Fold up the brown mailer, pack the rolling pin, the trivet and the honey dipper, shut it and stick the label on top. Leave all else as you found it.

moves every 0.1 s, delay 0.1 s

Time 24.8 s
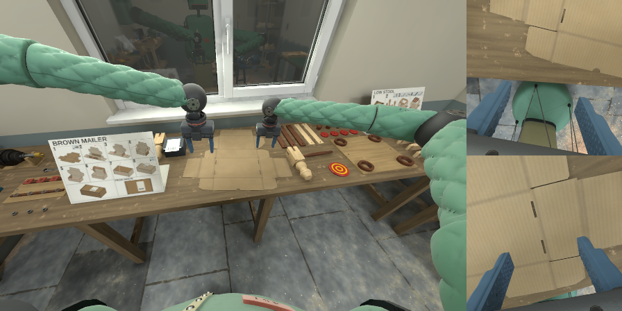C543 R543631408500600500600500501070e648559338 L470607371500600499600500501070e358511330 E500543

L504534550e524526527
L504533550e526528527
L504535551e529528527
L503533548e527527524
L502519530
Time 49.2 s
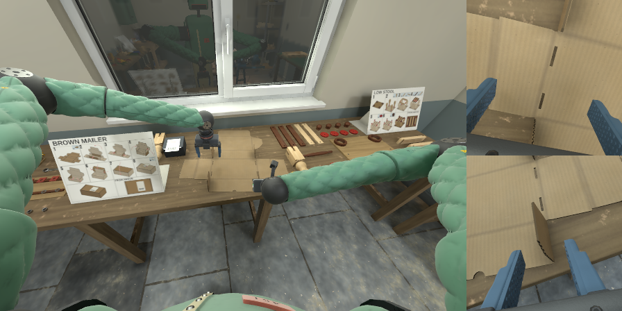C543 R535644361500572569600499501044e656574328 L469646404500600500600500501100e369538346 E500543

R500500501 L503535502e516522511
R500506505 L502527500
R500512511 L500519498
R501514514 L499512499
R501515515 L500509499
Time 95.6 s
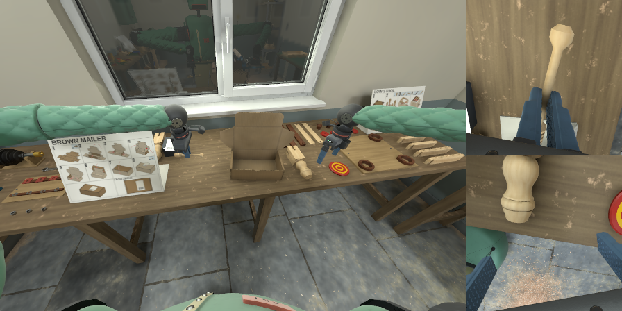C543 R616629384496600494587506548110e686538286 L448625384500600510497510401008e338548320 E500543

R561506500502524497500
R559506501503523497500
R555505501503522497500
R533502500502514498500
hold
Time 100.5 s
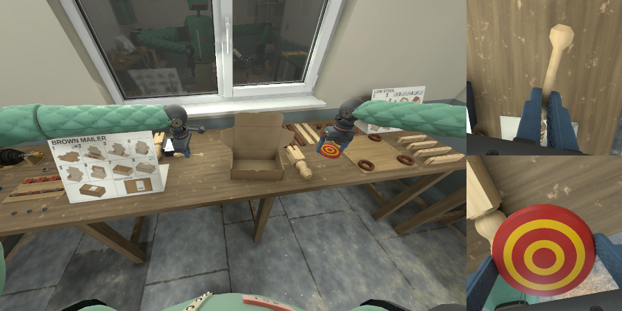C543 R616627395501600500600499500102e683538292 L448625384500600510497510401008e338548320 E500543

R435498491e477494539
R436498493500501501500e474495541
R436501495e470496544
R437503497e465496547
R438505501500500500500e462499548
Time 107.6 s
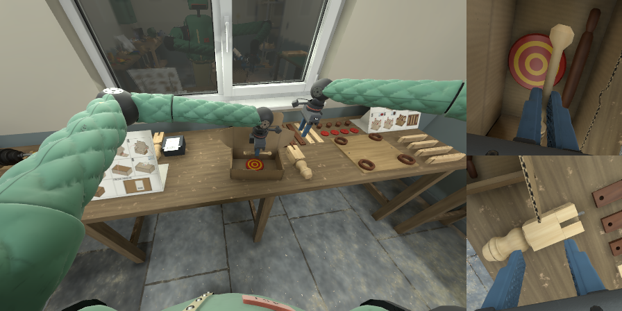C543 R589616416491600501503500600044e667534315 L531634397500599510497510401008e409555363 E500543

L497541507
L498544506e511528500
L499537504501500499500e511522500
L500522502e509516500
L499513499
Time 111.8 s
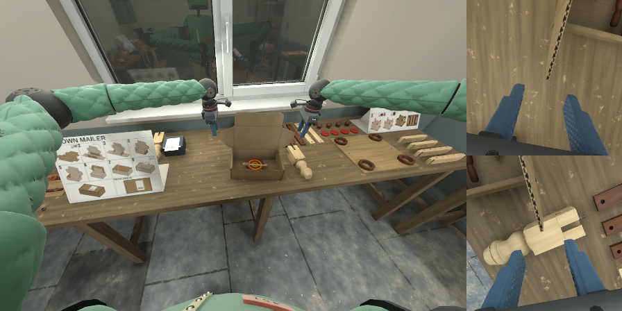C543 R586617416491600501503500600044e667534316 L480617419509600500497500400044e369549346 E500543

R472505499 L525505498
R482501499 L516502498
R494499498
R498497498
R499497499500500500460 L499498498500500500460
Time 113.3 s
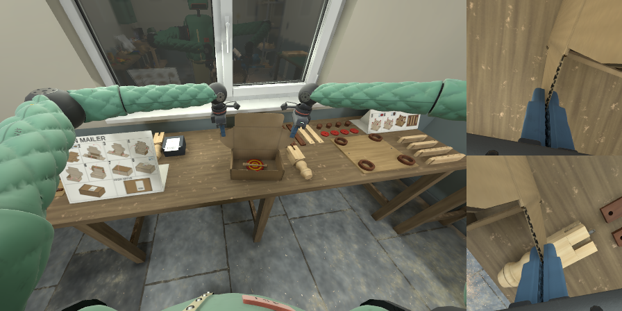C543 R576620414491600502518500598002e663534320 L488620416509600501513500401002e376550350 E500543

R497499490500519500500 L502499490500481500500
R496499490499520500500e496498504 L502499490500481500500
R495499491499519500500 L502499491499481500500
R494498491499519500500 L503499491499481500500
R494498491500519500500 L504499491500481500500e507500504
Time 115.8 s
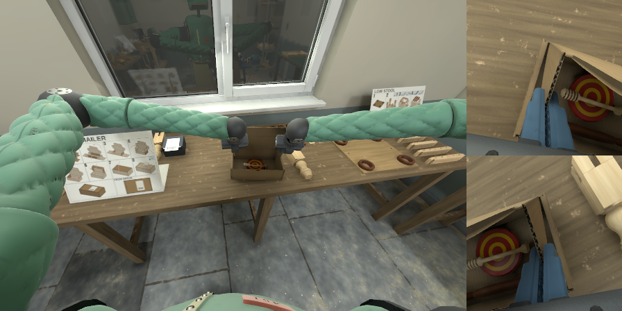C543 R561628394502586551599504489002e667536317 L502628395500586551600496507002e380551353 E500543

R498516490519500500500e503527499 L499517491519501499500e505520501
R499516492518500499500e502529500 L500517492519501500500e507524502
R499515493517499499500e500528500 L500516493518501500500e507524502
R498509495510499500500e499518502 L500510494511500500500e505516502
Le504506502
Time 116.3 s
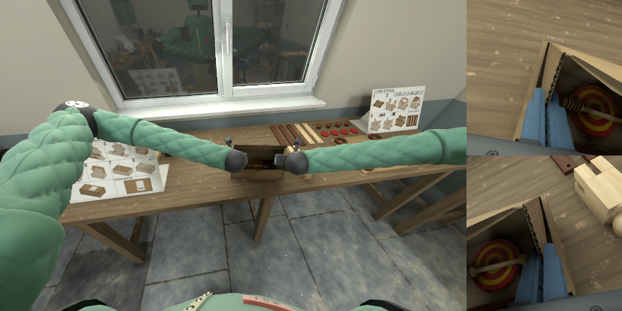C543 R561636390503564577599506491002e670549315 L502636391501564577600494504002e382561354 E500543

L499500498500501500500
R499499498500499499500
R499498499
hold
R499498500500500500516
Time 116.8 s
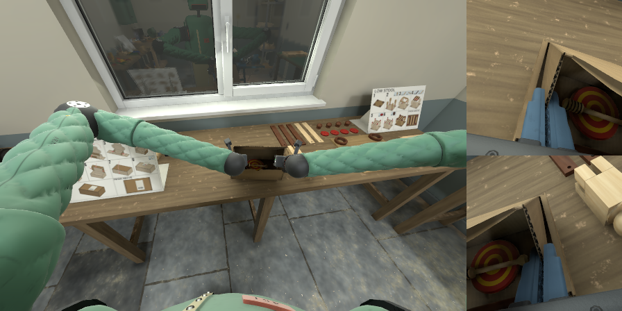C543 R561636389503563578599506492002e670551315 L502636391501563578600494504002e383561354 E500543

hold
hold
hold
R500496496500499500500
R507482483498496498500e511488485 Le500502500
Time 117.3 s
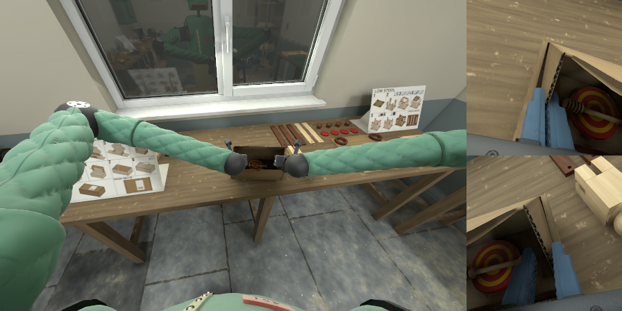C543 R561636389502563578599506492018e670551315 L502636391501563578600494504002e383561354 E500543

R516469471496492496500e523477466
R529472479493484493500e530474450
R539484497489477489482e527477448
R533493522488474488500e513475472
R519500543488474488500e492470509
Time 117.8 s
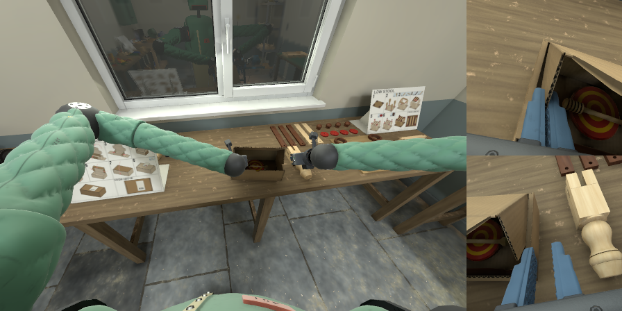C543 R575626384491573568598494520018e683541294 L502637392501563578600494504002e383562355 E500543

R505505553488474488500e474462538
R494511553488473488500 L498500501
R483515548488473487500e457480560
R472519544488473487500e456506562
R463523538487472487500e448513566
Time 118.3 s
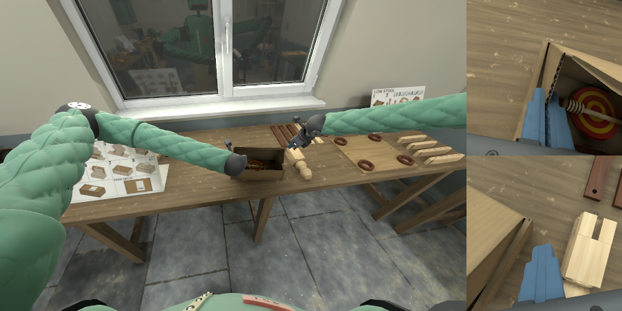C543 R573633411482589542573484567000e670525310 L502637391501563578600494504002e383562354 E500543

R458525532488472487500
R451522521488472487500e442521559
R446520508488472487500e442527553
R442520500488472487500e434521551
R443518498489474488500e429517547
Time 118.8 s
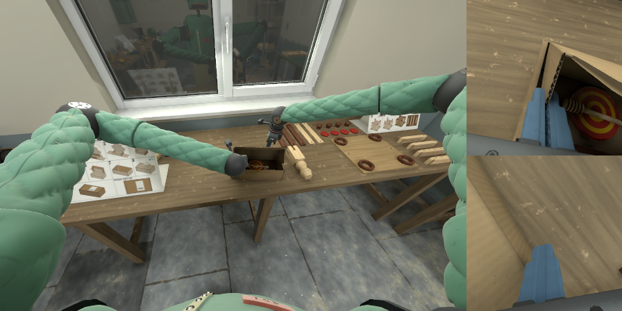C543 R548646423491599510524492597000e642533340 L503637391501563578600494504002e383562353 E500543

R455519494492481491500
R477519490
R493514491
R500505496500500500500
R500500498
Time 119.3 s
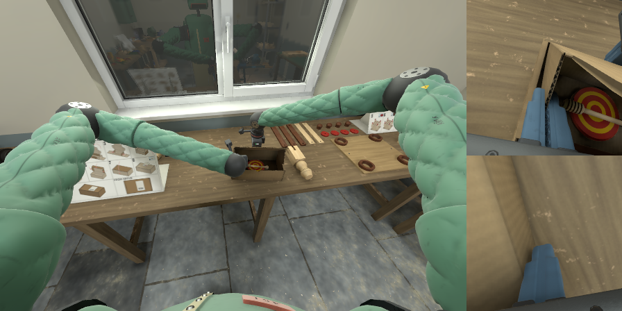C543 R533655420500600500502500600000e622538353 L503637390501563578600494503002e384562353 E500543

hold
L499499500500500500516
R500500499
R501501500 L499499499
L500487487499500500500
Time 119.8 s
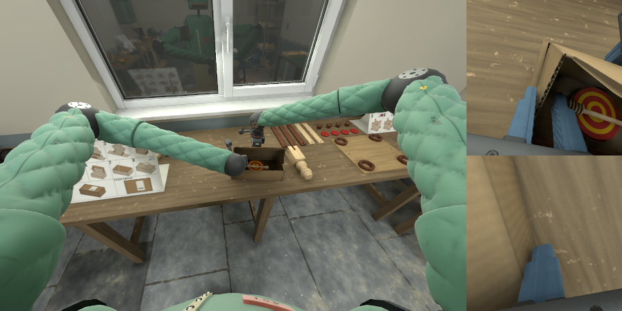C543 R532656421500600499502501600000e621539354 L503637391501563578600494503018e383562353 E500543

R501500499501500500500 L501470471497500500482e498487500
L505458464492501501500e499477501
L511455466485502502500e502472503
Re495506503 L515454469481502502500e506470503
L517454471479502502500e509471503
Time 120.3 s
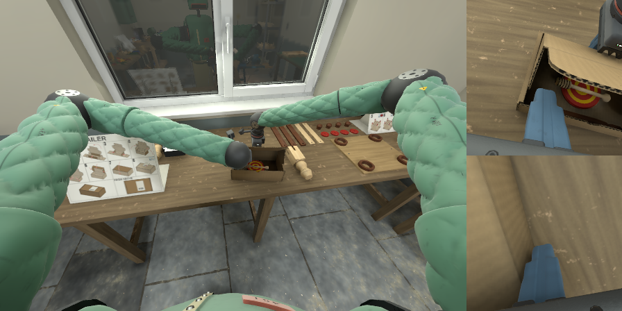C543 R533656421500600499502501600000e622539354 L506619376502575566600496502000e384552354 E500543

L522457486478502502500e515476505
L530460503478502502500e521480508
L535465516479503502500e530487511
L536471523480503501500e533494511
L532484520486501500500
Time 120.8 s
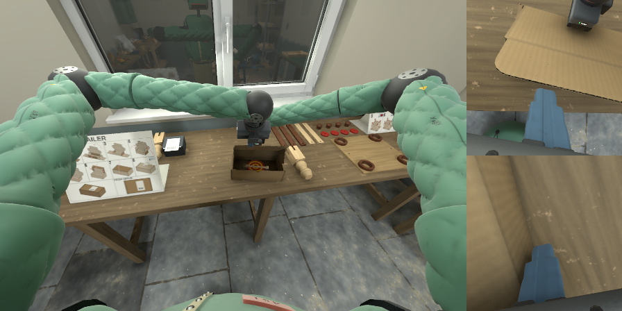C543 R533656421500600499502501600000e621539354 L521599376501595532600500498000e394539358 E500543

L525504510494500500500
L517515500
L509519491
L504514490
L501505494
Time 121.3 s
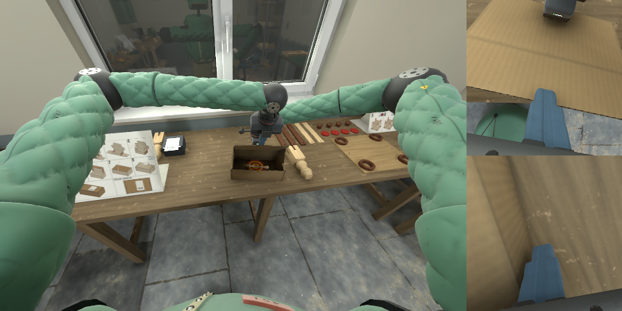C543 R533655420500600499502501600000e621538353 L531603378501597523600500498000e405541361 E500543

hold
hold
L499506495507501500500
L498513491515501500500
L498516490518500500500
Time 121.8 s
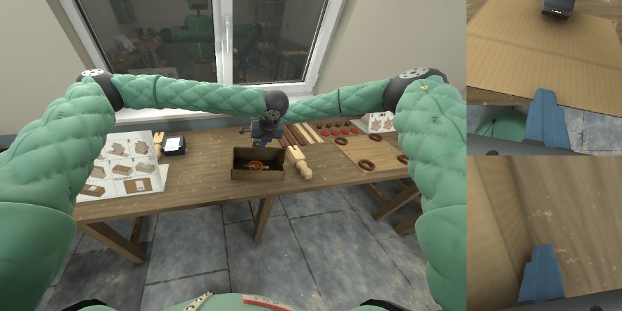C543 R533656421500600499502501600000e621538353 L532605376501595530600500497000e406542362 E500543

L498515491518500499500e507502501
L499519493518500499500
L499523495518500499500
L499527499517500499500
L498530503517500499500e512518504
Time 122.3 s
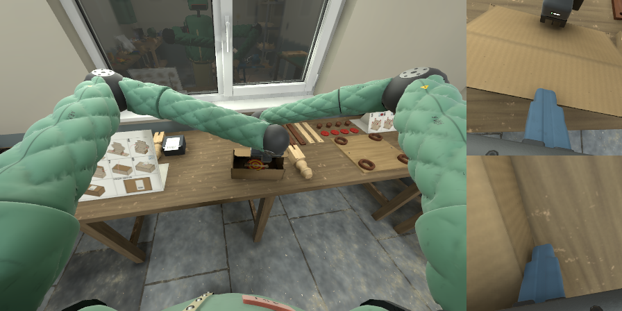C543 R533655422500600500502500600000e621538354 L532614372502580560600500497000e410542363 E500543

L498530507515500500500e513519503
L498527510513500500500e511519502
L499524510510500500500e508518502
Re496508503 L499518510508500499500e505513501
L499516511507500499500
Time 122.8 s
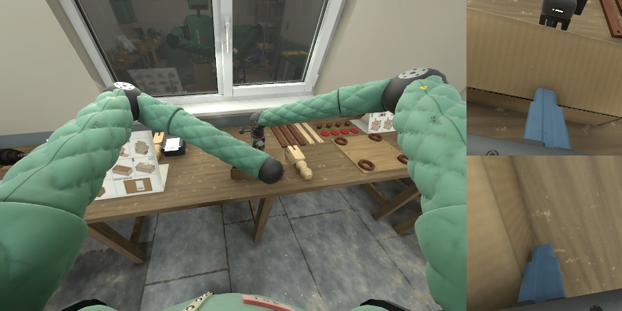C543 R533656421500600499502501600000e621538353 L531630375502564577600500497000e416551365 E500543

L499515512506499500500
L499514514505499500500
L499512515503500500500
L499507510e499503500
Re494504503 L499501503501500500500
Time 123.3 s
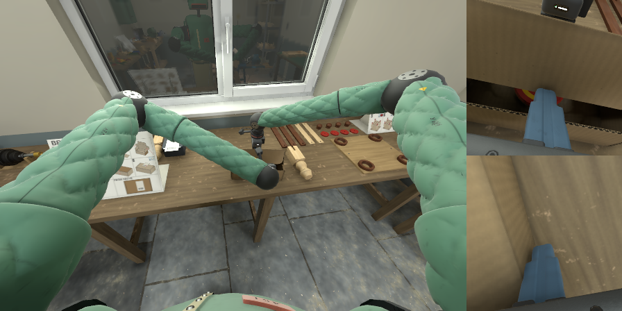C543 R533656421500600499502501600000e621539353 L531638382502558582600500497000e418557365 E500543

hold
hold
R499502499 L499503500
R499505499 L499507500
R499507498 L499510500
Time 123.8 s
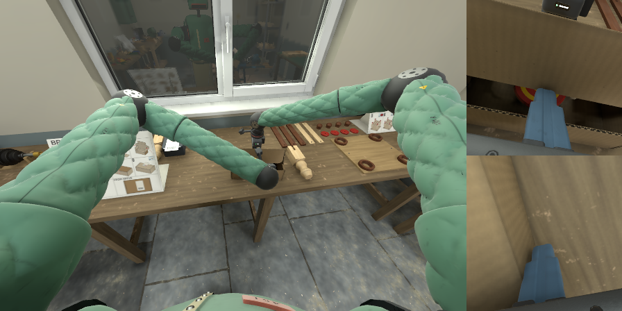C543 R533656421500600499502501600000e621538354 L531639383502557582600500497000e419556365 E500543

R499509499 L500509500
R499509499
R499508499 L499500499
R500507499 L499498498
R500508499 L499497497
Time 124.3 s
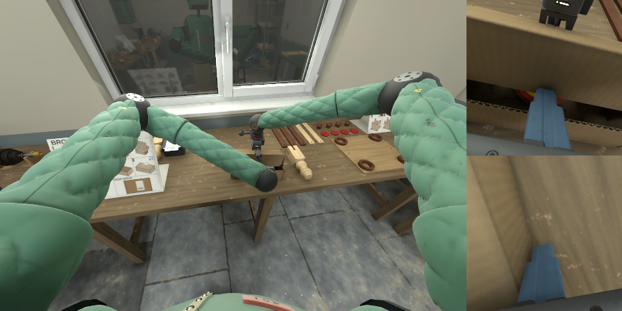C543 R532659421500600498502502600000e620541354 L531642383502557582600500497000e419559365 E500543

R499509499 L500496496
R499510499 L500496496
R499510499 L499496495e502498500
R499510499 L499494494499500500500
R500508499 L499487490491500500500
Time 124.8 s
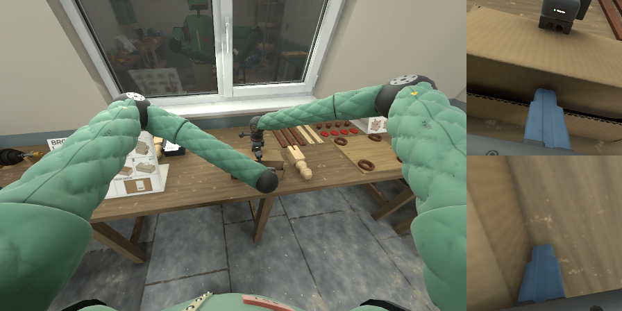C543 R532662421500600498502502600000e619543355 L531640381502557582600500497000e419559365 E500543

L499480487484500500500
Re496507502 L499475493480500501500e482484497
R499503498 L499475503480500501500e483483497
L500483515480500500500e483490497
L500495523479500500500e486500498
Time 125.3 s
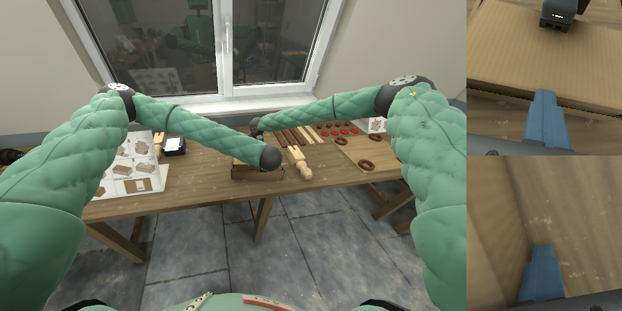C543 R533664421500600498502502600000e619543355 L532630379502579561600500497000e413552364 E500543

Re496508502 L500511519479500501500e493511498
R500499499 L500521511481500500500e497519499
R500485501 L499522503489500500500e500519500
R499468503e500490499 L498519499e502516500
R499458501e501485498 L499518497e503516500
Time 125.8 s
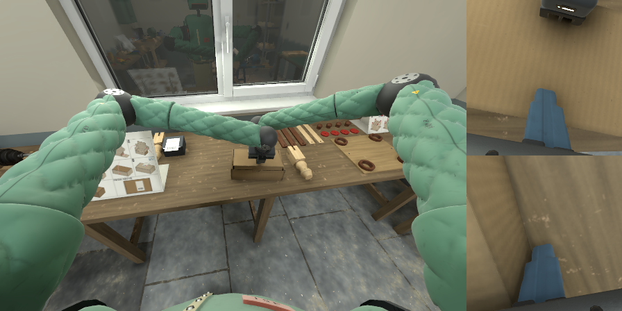C543 R533659421500600499502501600000e620541354 L532638386501594535600500497000e409554362 E500543

R499454502e501482498 L499515498e503512501
R500459500e500488498 L499512498e501512499
R499461501e500488498
R500477501 L499501499
R499493500
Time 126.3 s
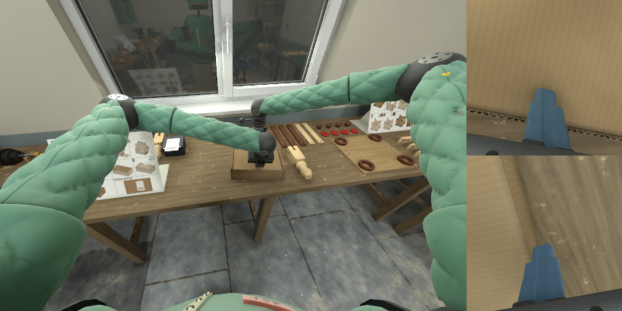C543 R533638423500600500502500600000e623530351 L532644386501594535600500497000e410559363 E500543

hold
R499498499
hold
hold
R498498499
R497498499
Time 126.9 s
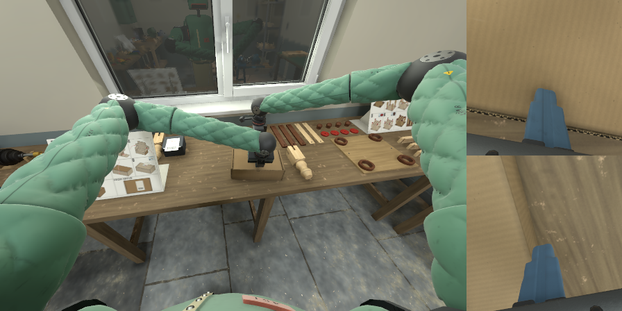C543 R533638423500600500502500600000e623529351 L532644386501594535600500497000e410559363 E500543

R498498499
hold
hold
hold
L499486499
L496473497499501500500
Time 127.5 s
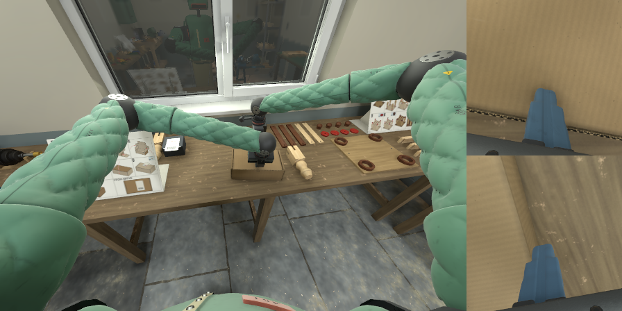C543 R532638423500600500502500600000e623529351 L531644386501594535600500497000e410559363 E500543

L477470490498508501500e475481494
R495495496501500500536e495507504 L456475483498515503500e454480487
R478484489506498503500e495496502 L446476480498517503500e445482481
R460474482512495505500e494487500 L444478479497518503500e443483479
R450474481515494506500e489489503 L444481480496518504500e445485475
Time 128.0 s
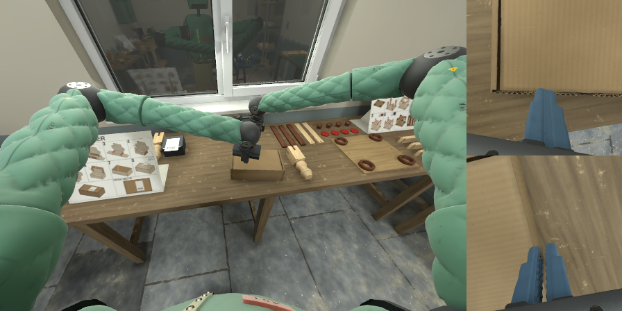C543 R526634419497600506500494600017e623527350 L513630378505595531597503476000e391549357 E500543

R446481484515494507500e483494507 L444484482496518504500e445487471
R443491490515494507500e475500512 L442488484496518504500e444490467
R441498493515494507500e469506516 L441491485496519504500e444493462
R441501495515495507500e467510516 L440494486496519504500e446496460
R440501494515495508500e466514517 L440495486497518504500e449497456
